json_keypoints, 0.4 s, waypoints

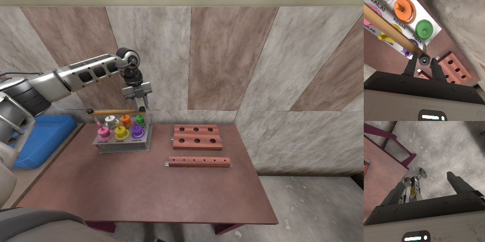R 270 -400 1053, 0 0 -100, -34 -94 0, 110. L 501 326 1010, 0 0 -100, 74 -67 0, 35. Base. Camera 120 23 1344, 70 21 -68, 28 -96 0
{"right": {"points": [270.1, -400.4, 1172.6, 292.6, -339.1, 1052.8, 248.1, -461.2, 1052.4]}, "left": {"points": [500.9, 326.6, 1129.8, 521.5, 308.0, 1009.8, 480.3, 344.9, 1009.7]}, "base": [0.0, 0.0, 0.000]}

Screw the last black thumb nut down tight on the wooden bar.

{"right": {"points": [270.1, -400.5, 1172.7, 292.7, -339.1, 1052.9, 248.2, -461.3, 1052.5]}, "left": {"points": [501.5, 326.4, 1129.3, 528.9, 329.5, 1009.3, 473.9, 323.4, 1009.4]}}
